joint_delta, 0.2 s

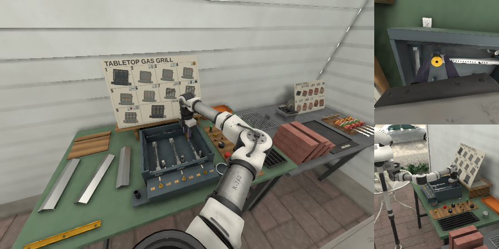R joints 63 95 -90 84 -85 91 95, 785 -207 934, 0 0 -100, -96 -28 0, 36. Torso joints 638. Base. Head -19 38. Camera 252 -28 1443, 75 -25 -62, -32 -95 0

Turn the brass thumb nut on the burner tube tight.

R501489513501488511201500 B500500500
